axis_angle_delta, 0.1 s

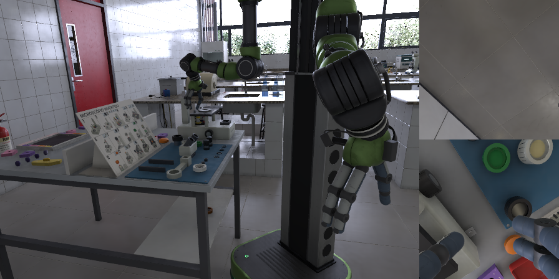R 214 -524 199, 20 3 -98, 92 33 20, 44, tips 0 -32 145, 12 30 147, -12 30 147. L 443 594 175, 0 0 -100, -100 0 0, 126, tips 0 75 145, 12 -74 147, -12 -74 147. Base. Camera 889 856 438, -47 -84 -27, -87 50 -4

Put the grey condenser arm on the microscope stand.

right position: 4.2 7.8 -1.5; rotation: 0.03 -0.25 -0.97 13.9; gripper: 4.4; thumb: 0.0 0.1 0.0; index: 0.0 0.0 0.0; middle: 0.0 0.0 0.0
left position: 0.0 0.0 0.0
base: 0.0 0.0 0.0
